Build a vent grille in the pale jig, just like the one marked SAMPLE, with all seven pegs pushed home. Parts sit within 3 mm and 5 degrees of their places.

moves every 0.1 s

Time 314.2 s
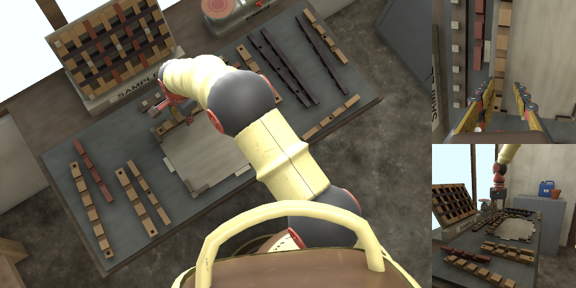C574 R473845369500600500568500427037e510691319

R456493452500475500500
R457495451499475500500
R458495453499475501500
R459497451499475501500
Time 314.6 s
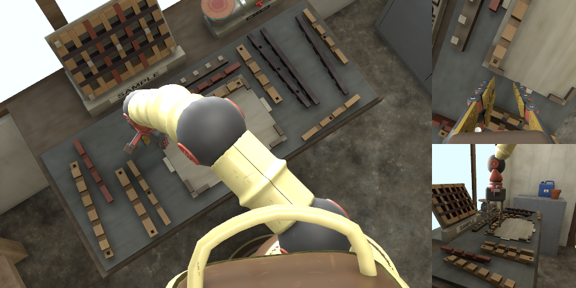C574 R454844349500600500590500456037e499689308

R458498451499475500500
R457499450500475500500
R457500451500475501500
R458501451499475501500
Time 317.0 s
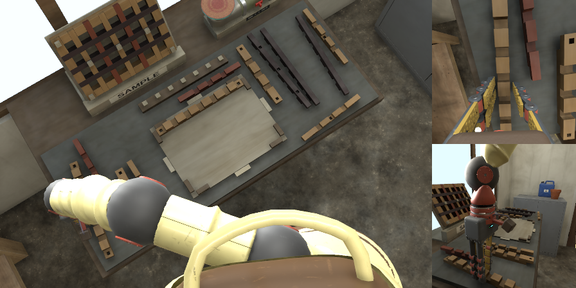C574 R411857302500600500592500540031e470703279

hold
hold
hold
hold
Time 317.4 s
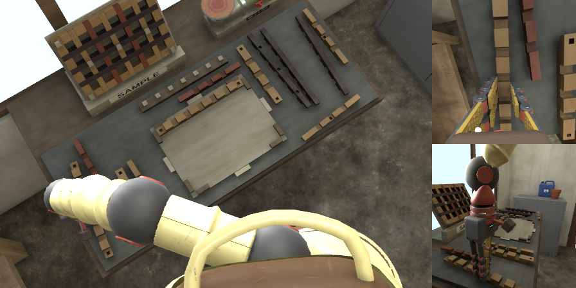C574 R411857302500600500592500540024e470704279

R501483499
R504468500500501500500
R519462507500508501500
R540470513500516500500
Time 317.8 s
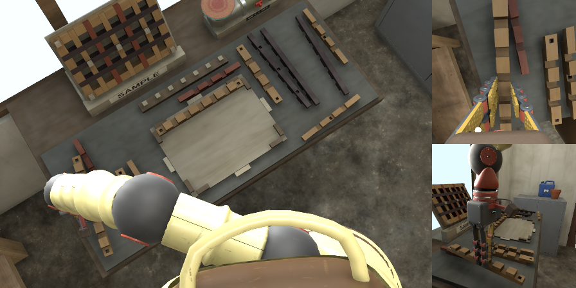C574 R416846304500600500594500533023e475695279

R555480519500522500500
R561488523500525499500
R563494523500526499500
R563496523500526499500
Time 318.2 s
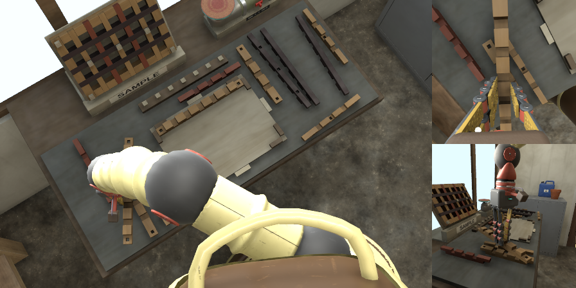C574 R441842313499600500600501497023e488684285

R564497522500526499500
R565497523500527499500
R565498523501527499500
R565499523501527499500
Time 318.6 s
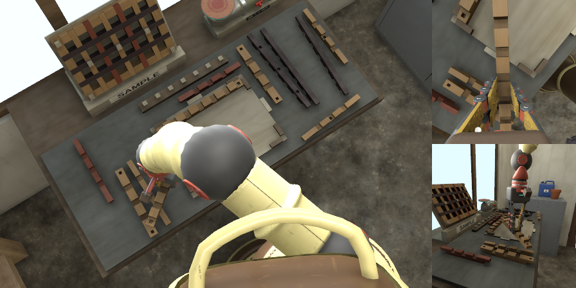C574 R467842323499600500592501460023e501678293

R564500523500527499500
R564502523500527499500
R564503523500526498500
R562505522501525498500
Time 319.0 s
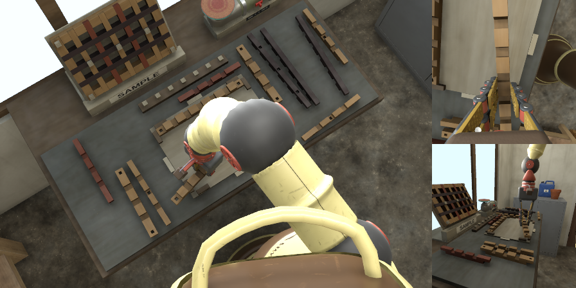C574 R494843332499600499570500428023e516676301

R554508519501522499500
R543511515501517499500
R525514509501510499500
R509515502
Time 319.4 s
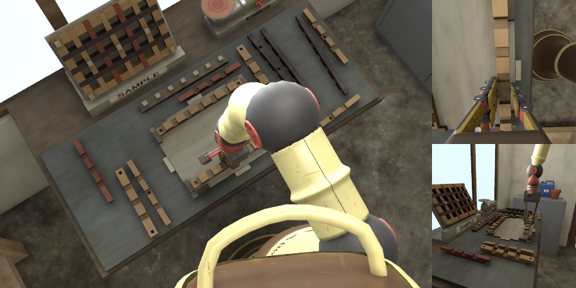C574 R509848337499600500553500415023e524678309

R501510499
hold
R501498500500500500500
R502498500
